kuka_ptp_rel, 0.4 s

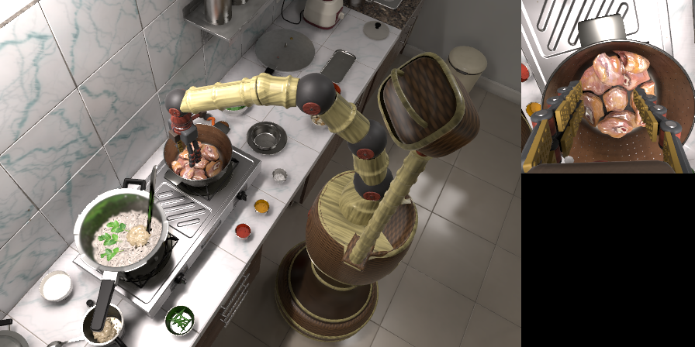R joints -16 19 21 77 0 64 -58, 648 180 301, 0 0 -100, 96 -27 0, 64. Torso joints 257. Base. Camera 63 855 1618, 21 -48 -85, -88 -47 4

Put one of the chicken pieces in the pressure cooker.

PTP_REL {A1 0.05, A2 0.39, A3 0.77, A4 0.46, A5 0.00, A6 -1.60, A7 -0.05}
